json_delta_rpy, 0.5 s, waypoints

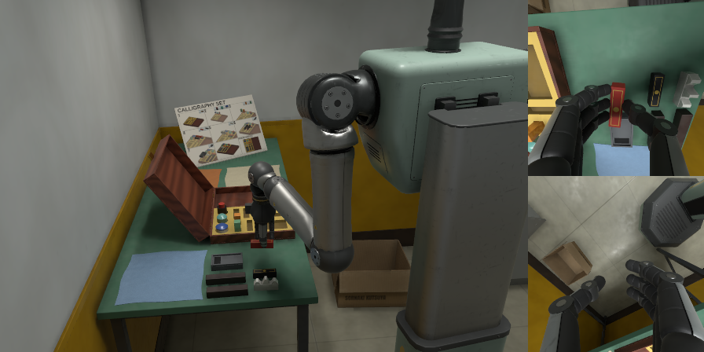R 470 -247 158, 0 0 -100, -77 64 0, 30, tips 0 -25 145, 23 23 147, 0 23 146, -23 23 146. L 392 319 83, 5 -1 -100, -96 27 -6, 15, tips 0 18 145, 23 -15 147, 0 -15 147, -23 -15 147. Base. Camera -769 545 858, 89 -18 -42, -22 -98 -4

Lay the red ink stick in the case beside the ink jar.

{"right": {"position": {"x": 0.4, "y": -0.1, "z": -0.5}, "thumb": {"thumb_x": 0.0, "thumb_y": 0.2, "thumb_z": 0.0}, "index": {"index_x": 0.0, "index_y": 0.5, "index_z": -0.5}, "middle": {"middle_x": 0.0, "middle_y": -0.1, "middle_z": 0.1}, "ring": {"ring_x": 0.0, "ring_y": -0.7, "ring_z": -0.7}}, "left": {"position": {"x": 97.0, "y": -8.0, "z": 7.6}, "rotation": {"roll": 0.2, "pitch": -0.3, "yaw": -32.7}, "grip": 0.00, "thumb": {"thumb_x": 0.0, "thumb_y": -12.8, "thumb_z": -4.8}, "index": {"index_x": 0.0, "index_y": 6.8, "index_z": -2.1}, "middle": {"middle_x": 0.0, "middle_y": 7.1, "middle_z": -2.3}, "ring": {"ring_x": 0.0, "ring_y": 6.8, "ring_z": -2.1}}}
